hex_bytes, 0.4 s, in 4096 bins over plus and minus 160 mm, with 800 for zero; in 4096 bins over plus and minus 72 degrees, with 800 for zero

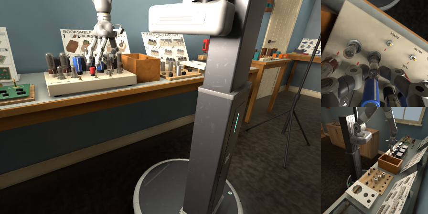R -260 133 869, 0 100 0, -46 0 -89, 14, tips 0 -21 175, 30 100 174, 0 17 178, -30 95 177. Base. Camera 1086, 1 41 91, 100 -4 0

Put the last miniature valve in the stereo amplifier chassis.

7FF7FC87D7DD806800FFF800800800800800800800800800800800800800800800
